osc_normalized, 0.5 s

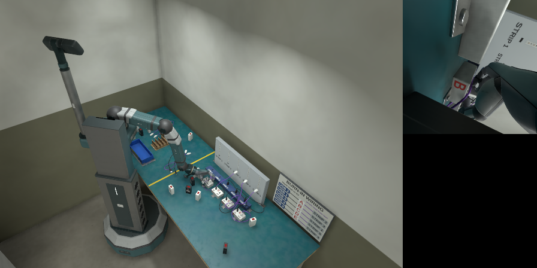R 7 -658 33, -60 -69 -40, 74 -67 3, 21, tips 16 23 106, 16 74 107, 6 43 74. Base. Camera -1308 -837 1617, 75 14 -65, 20 -98 1

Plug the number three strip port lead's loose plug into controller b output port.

[0.090, 0.101, 0.060, 0.003, 0.000, 0.035, 0.59, 0.003, 0.007, -0.002, 0.006, -0.026, 0.001, 0.000, 0.000, 0.000, 0.000, 0.000, 0.000]
